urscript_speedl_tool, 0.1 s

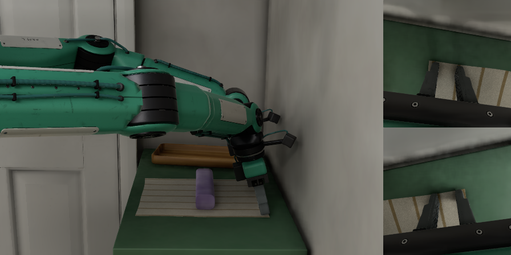R 167 457 1112, 26 96 0, -1 0 -100, 26. L 167 457 1304, 26 96 0, -1 1 -100, 26. Base. Camera 1332, 0 24 97, 100 -1 0

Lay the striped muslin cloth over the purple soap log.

speedl(in_tool([0.000, -0.014, 0.005, 0.00, 0.00, 0.00]), a=5) # right
rq_move(217) # right
speedl(in_tool([0.001, 0.019, 0.002, 0.03, 0.00, 0.01]), a=5) # left
rq_move(219) # left
set_base([0.000, 0.000, 0.00])
